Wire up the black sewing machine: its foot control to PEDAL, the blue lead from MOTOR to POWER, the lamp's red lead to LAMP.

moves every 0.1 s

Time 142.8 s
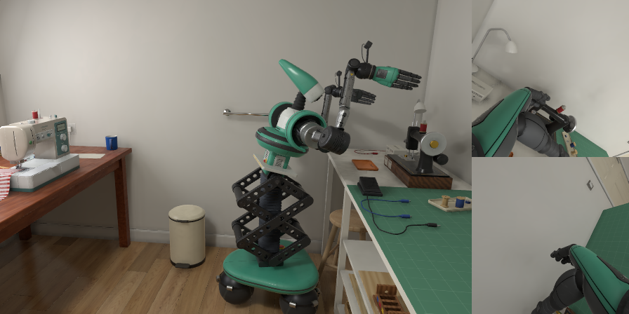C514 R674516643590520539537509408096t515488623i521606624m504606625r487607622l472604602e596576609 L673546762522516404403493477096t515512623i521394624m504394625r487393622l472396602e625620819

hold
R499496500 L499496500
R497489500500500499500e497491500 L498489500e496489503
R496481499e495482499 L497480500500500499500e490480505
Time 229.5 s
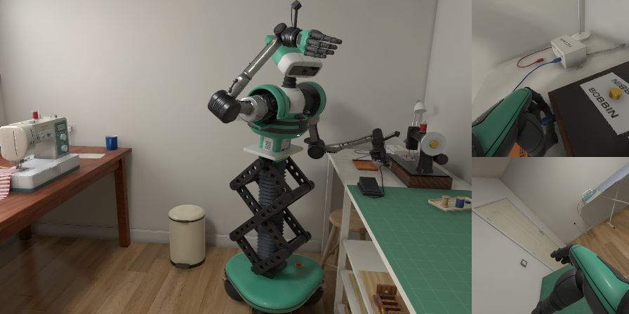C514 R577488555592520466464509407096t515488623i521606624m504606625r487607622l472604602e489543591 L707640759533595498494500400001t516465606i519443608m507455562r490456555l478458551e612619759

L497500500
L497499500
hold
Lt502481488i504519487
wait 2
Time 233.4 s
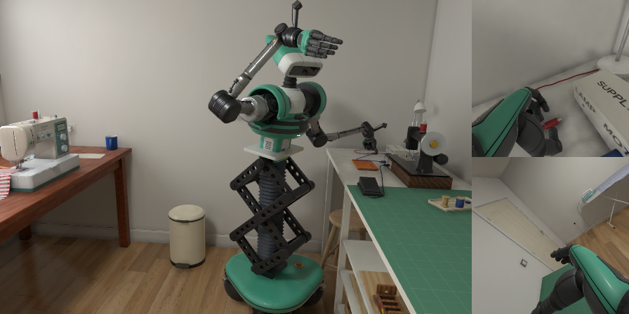C514 R578488555592520467464509407096t515488623i521606624m504606625r487607622l472604602e489543591 L720641827537593496489500401018t517476607i517430608m507457574r490460566l478461559e617607781

L499506500
L500506499
L500506499
L500505500
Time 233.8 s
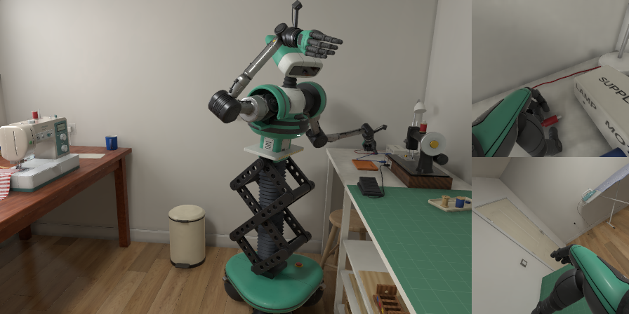C514 R578488555592520467464509407096t515488623i521606624m504606625r487607622l472604602e489543591 L720643827537593496490500401018t517476607i517430608m507457574r490460566l478461559e617607780

L500505500
L500505500
L500506500
L500506500
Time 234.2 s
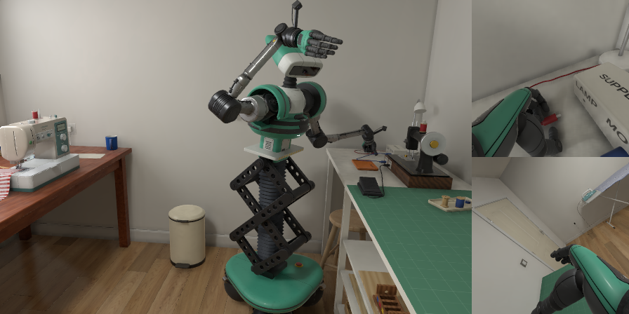C514 R578488555592520467464509407096t515488623i521606624m504606625r487607622l472604602e489543591 L720645827538593496489500401018t518476606i517430608m507457574r490460566l478461559e617608780

L500500500
Lt499500500
hold
hold
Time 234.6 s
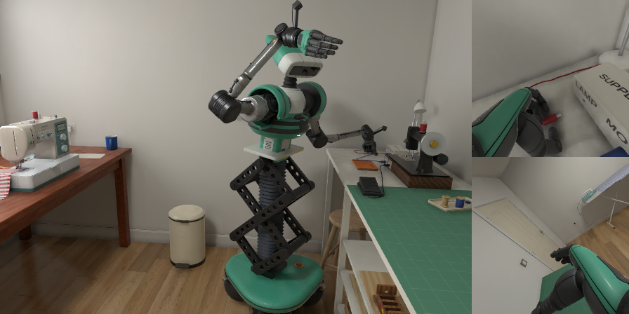C514 R578488555592520467464509407096t515488623i521606624m504606625r487607622l472604602e489543591 L720645827537593496490500401018t517476606i517430608m507457574r490460566l478461559e617608780

hold
hold
Lt500499500i500502500
L499500501t500495500i500505500
hold
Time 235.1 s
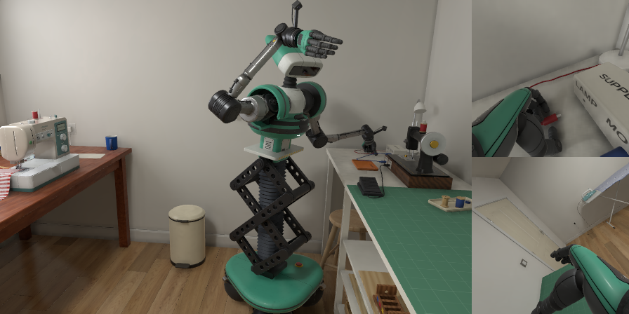C514 R578488555592520467464509407096t515488623i521606624m504606625r487607622l472604602e489543591 L720645827537593496490500401016t517475606i517432608m507457574r490460566l478461559e617608780

Li500505500
Li500505500
Lt500499500i500505500
Lt500498500i500505500
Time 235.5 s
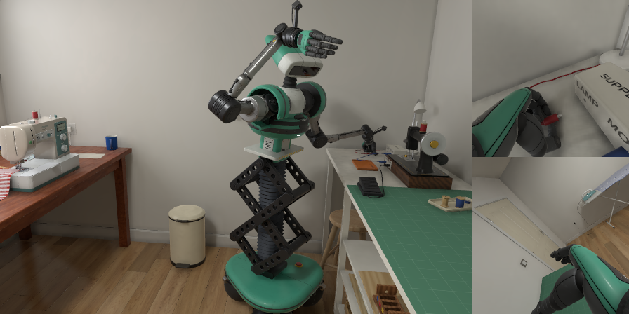C514 R578488555592520467464509407096t515488623i521606624m504606625r487607622l472604602e489543591 L720645827537593496490500401009t517471606i518438608m507457574r490460566l478461559e617608780

Lt500497500i500505500
Lt500496500i500505500
Lt500496500i500505500
Lt501498499i501503498
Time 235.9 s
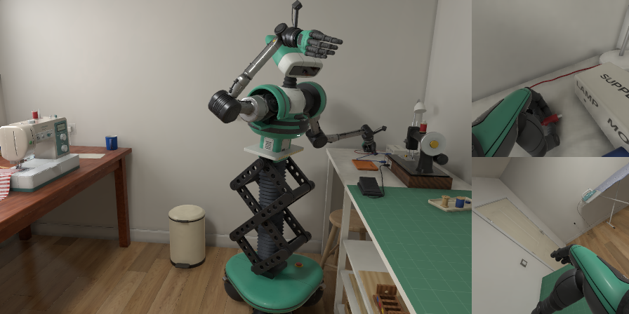C514 R578488555592520467464509407096t515488623i521606624m504606625r487607622l472604602e489543591 L720645827537593496490500401004t517468607i518443609m507457574r490460566l478461559e617608780

L500499500t501490495i502510493m500500498r500500498l500500498
L500496500t502483490i504516488m500500497r500500497l501500497
L500491500t502481489i504517488m500500497
L500486500t502481489i504519488m500500497r500500497l501499497
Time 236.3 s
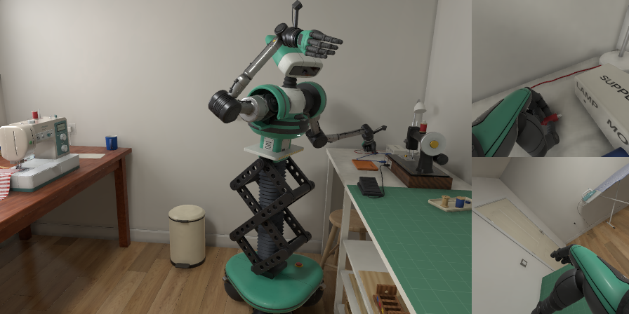C514 R578488555592520467464509407096t515488623i521606624m504606625r487607622l472604602e489543591 L720643827537593496490500401001t518466605i519444607m507457571r490460563l479461557e617608780

L500485500t502483491i504517490m500500497r500500497
L500490500t502487494i503514493m500500497l500500498
L500496500t501492496i502510495m500500497r500500497l500500498
L500499500m500500497l500500498
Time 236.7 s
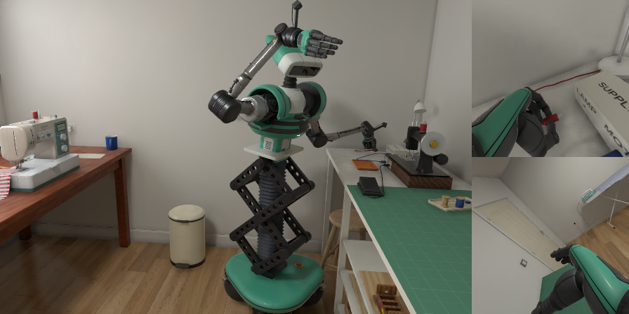C514 R578488555592520467464509407096t515488623i521606624m504606625r487607622l472604602e489543591 L720639827537593496490500401001t518466606i518443608m507457567r491460560l479460554e617607781

Lm500500497r500499497l500499498
Lm500500497l500499498
L503500499
L509501499500499501500m500499499r499499499l500499499
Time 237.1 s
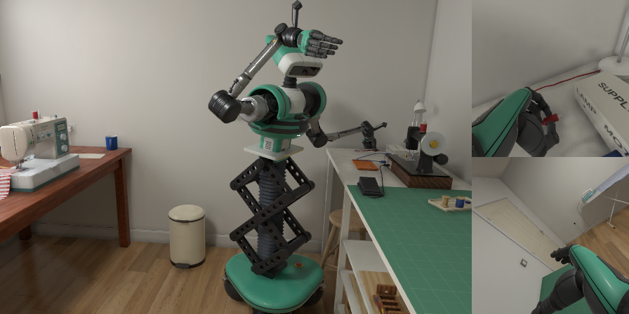C514 R578488555592520467464509407096t515488623i521606624m504606625r487607622l472604602e489543591 L720639827537593496490500401001t518466606i519443608m507457564r491459557l479459552e618607781

L516502498500498501500
L522503497500497502500
L522501497501497502500m500499499r500498499
L516500498t501491495i502511493
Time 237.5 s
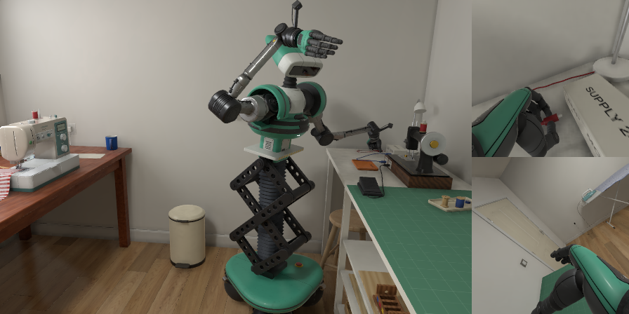C514 R578488555592520467464509407096t515488623i521606624m504606625r487607622l472604602e489543591 L728640826535594497493500400002t518466606i519443608m507455563r490458556l478458551e627604779

L510500499t501490495i502512493
L508500499
L508499499
L508499500t501492495i498510493
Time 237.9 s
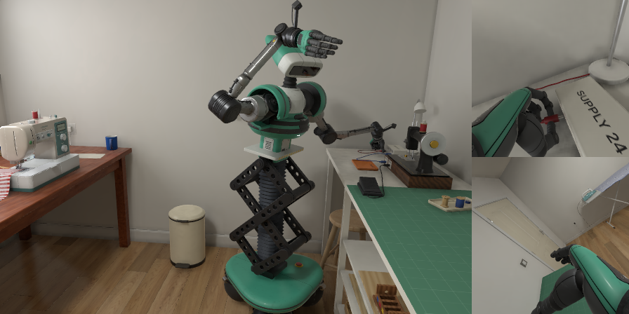C514 R578488555592520467464509407096t515488623i521606624m504606625r487607622l472604602e489543591 L732640826535594498493500400002t517466606i523444608m507455562r490457556l478458551e631601779

L507499500i497510494
Lt503491495i499511494
Lt503492496i502510495
Lt503490495i503512493
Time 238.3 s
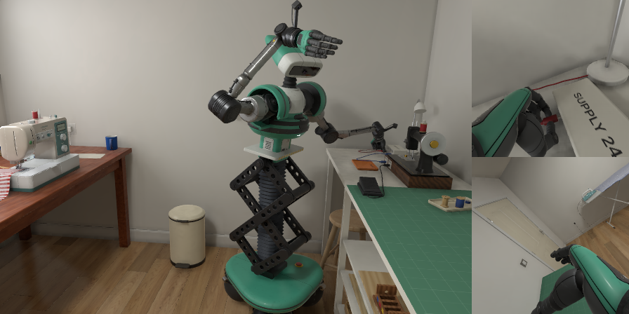C514 R578488555592520467464509407096t515488623i521606624m504606625r487607622l472604602e489543591 L733640826535594498493500400002t516466606i518443608m507455562r490457556l478458551e632601779

Lt503488493i503514491
L502500499t504485491i504516489
L504500498t504483490i504518488
L506500496t504481489i504519487
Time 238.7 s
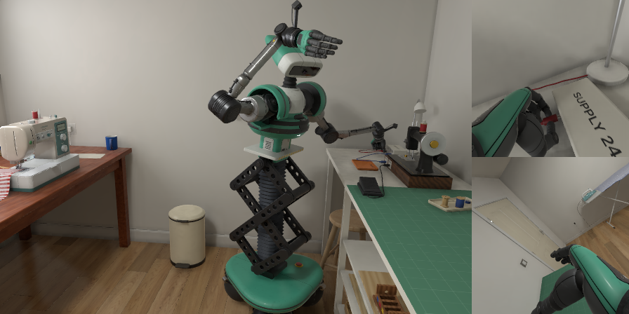C514 R578488555592520467464509407096t515488623i521606624m504606625r487607622l472604602e489543591 L733640826535594498493500400002t517466606i519444608m507455562r490457556l478458551e632600778

L508499495
L509499495
L510499496
L510499496
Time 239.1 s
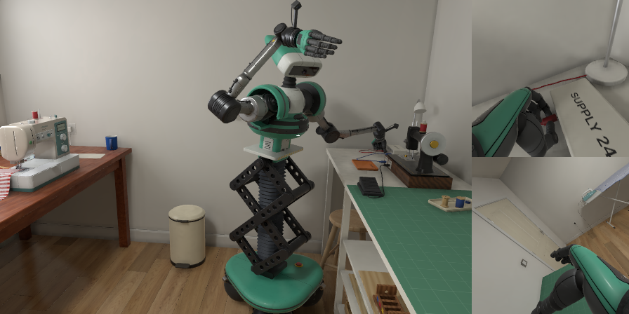C514 R577488556592520467464509407096t515488623i521606624m504606625r487607622l472604602e489543591 L734640825535594498494500400001t517465606i519443608m507455562r490457556l478458551e634600778

hold
L506499496
hold
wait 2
L503499497
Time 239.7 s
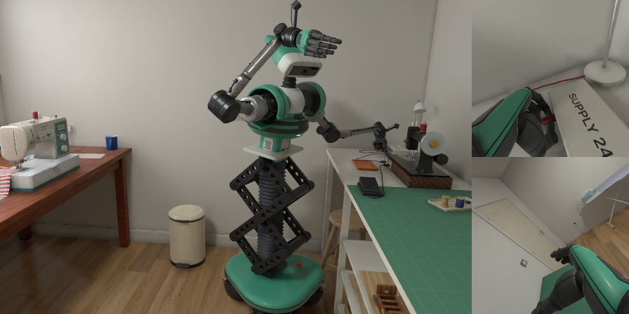C514 R577488556592520467464509407096t515488623i521606624m504606625r487607622l472604602e489543591 L735641825535594498494500400001t516465605i519443608m507455562r490457556l478458551e635599778

L499499499
L497499499
L496499499
L497499499
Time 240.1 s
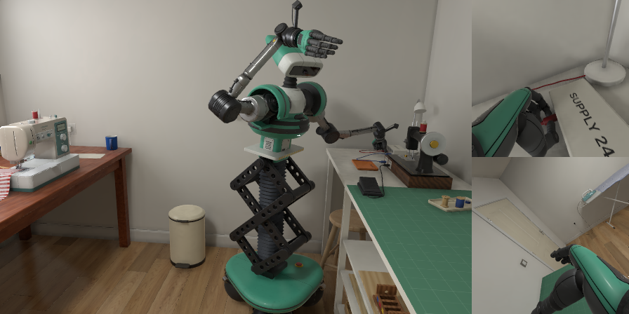C514 R578488555592520466464509407096t515488623i521606624m504606625r487607622l472604602e489543591 L734641825535594498493500400001t518465606i519443608m507455562r490457556l478458551e633600778

hold
Lt501481488
hold
hold
L500499500t501490495i502511494
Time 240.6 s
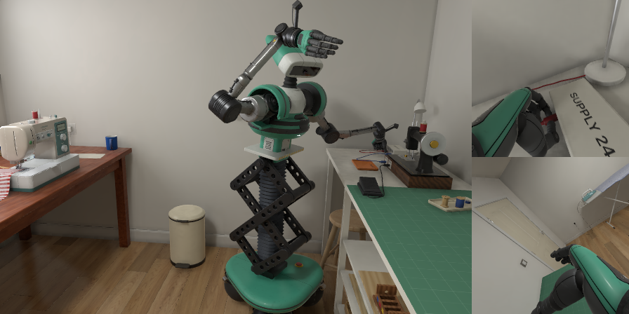C514 R578488555592520466464509407096t515488623i521606624m504606625r487607622l472604602e489543591 L734641825535594498493500400001t518465606i519443608m507455562r490457556l478458551e633600778

L501499500t501500500i500501500
Lt500501500i499499500
Lt500502500
Lt500502500i500499499
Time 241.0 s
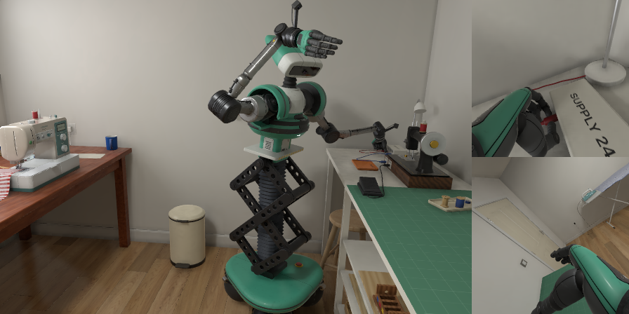C514 R578488555592520467464509407096t515488623i521606624m504606625r487607622l472604602e489543591 L734640825535594498493500400004t518467607i518441609m507455562r490457556l478458551e633600778

L500498500t500503500i500498499
L496493500t500508501i499490499m500501504r500502504l500502502
L492487500t500503500i500495500m500501506l501502503
L485481501t499506500i499493500m500500506r500503504l501502505e486504508
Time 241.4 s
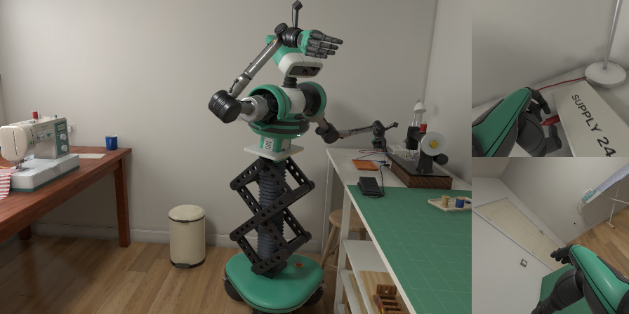C514 R578488555592520467464509407096t515488623i521606624m504606625r487607622l472604602e489543591 L733638825535594498493500400013t518473607i518434608m507456566r490459559l478460553e632601779

L479476502t499509501i499492500m499500506r500501505e482505510
L469473503t498512503i498487501m499500505
L460473504t497512506i498487506m500501504r500499503l500500502
L452472505t498507504r500500502
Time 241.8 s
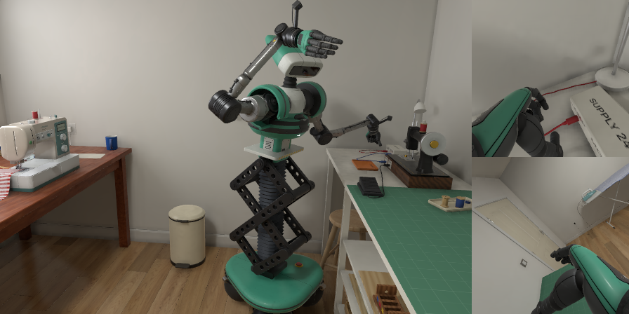C514 R578488555592520467464509407096t515488623i521606624m504606625r487607622l472604602e489543591 L722627826535594498493501400032t516485610i516421611m506456573r490460564l479461557e622604782

L448471506i499496503r500500502l500500502
L450473506t499501501m500500501r500500502l500500502
L456478506t500501500e471506504
L468484504
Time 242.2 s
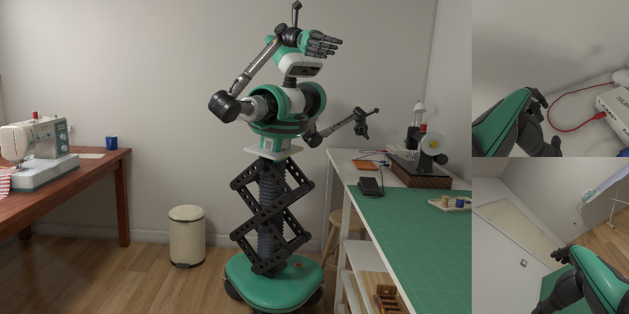C514 R578488555592520466464509407096t515488623i521606624m504606625r487607622l472604602e489543591 L702617828536593498493501400037t514489613i515418614m506457574r490460566l478461559e609608783

L480490503
L491495501
hold
hold
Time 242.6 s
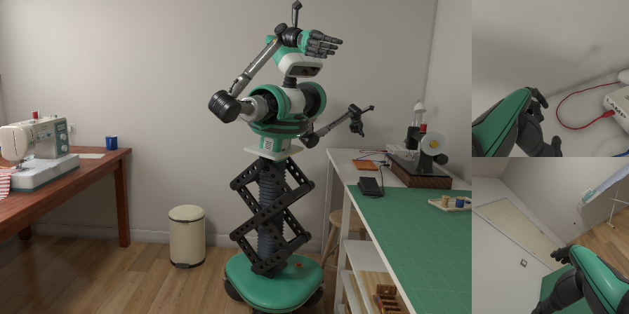C514 R578488555592520467464509407096t515488623i521606624m504606625r487607622l472604602e489543591 L697614829535594498493500400038t515489612i515417614m506457574r490460566l478461559e605609783

hold
hold
hold
hold
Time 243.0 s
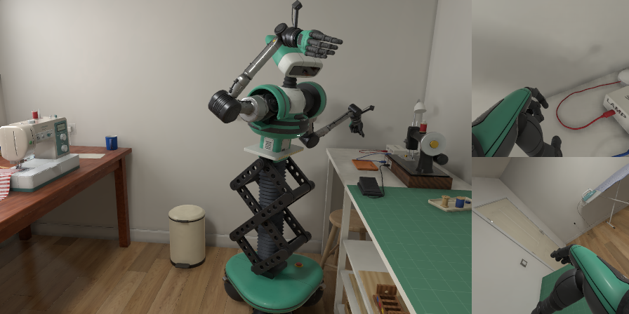C514 R578488555592520467464509407096t515488623i521606624m504606625r487607622l472604602e489543591 L697614829535594498493500400038t515489612i515417614m506457574r490460566l478461559e606609783

hold
hold
hold
hold
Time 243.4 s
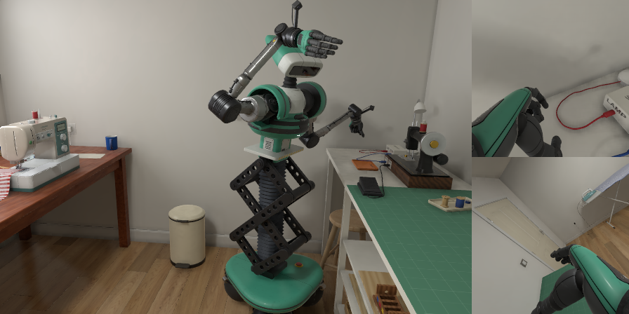C514 R578488555592520467464509407096t515488623i521606624m504606625r487607622l472604602e489543591 L697614829535594498493500400038t515489612i515417614m506457574r490460566l478461559e606609783

done
